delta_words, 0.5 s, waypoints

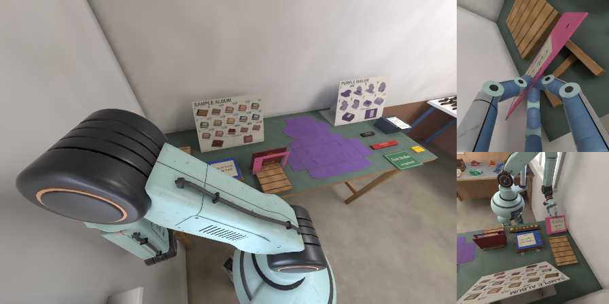R -259 622 271, -30 54 79, 19 84 -51, 0, tips 0 -9 146, 5 5 146, -6 5 146. Base. Head -43 50. Camera 731, 0 76 65, 100 0 0

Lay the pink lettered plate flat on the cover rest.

R right 8 down 38 near 21t500507496i493494495m506495496 E501500
